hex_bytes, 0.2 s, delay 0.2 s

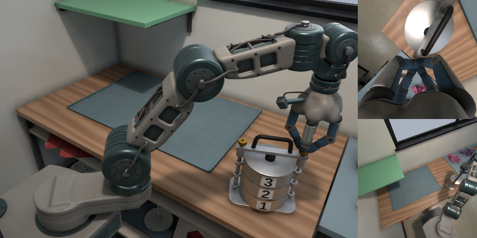R 328 463 598, 1 100 0, 52 -1 85, 0, tips 0 -6 155, 12 0 157, 0 7 155, -12 0 157. Base. Camera 667, 1 55 84, 100 -2 0

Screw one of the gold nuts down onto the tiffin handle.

8008057FE803803D38FFF80076A8748C78008C28008CE8B57348008C7800800800
